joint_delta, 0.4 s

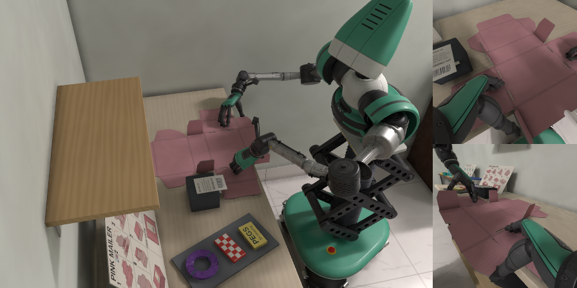R joints 5 45 9 95 101 -66 -35, 470 -298 5, -4 57 -82, 85 45 28, 96, tips 12 -14 122, 21 102 125, 4 107 125, -10 110 120, -28 104 102. L joints 94 40 -98 104 76 -52 73, 492 3 45, -36 -39 -85, -93 12 34, 96, tips 15 12 123, 22 -106 124, 4 -106 125, -13 -108 121, -28 -104 102. Torso joints 198. Base. Camera 884 1207 1285, -16 -72 -67, -98 21 0

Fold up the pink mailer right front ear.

R560564430520446481761499t505502501i500504499m499500500r497494502 L495497500492512500492500t500500500m500501500r499499500 B500500500
